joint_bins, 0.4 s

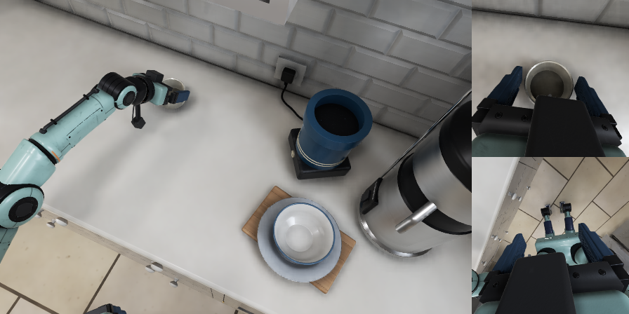R joints -48 26 3 51 -23 111 43, 296 25 228, 0 0 -100, 0 -100 0, 94. L joints 28 35 -6 40 -10 38 4, 518 629 50, 58 44 -68, 61 -79 1, 94. Torso joints 229. Camera 439 7 781, 21 42 -88, 93 -37 5

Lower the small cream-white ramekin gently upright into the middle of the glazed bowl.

128 128 128 128 128 128 128 255 128 128 128 129 128 127 128 190 128
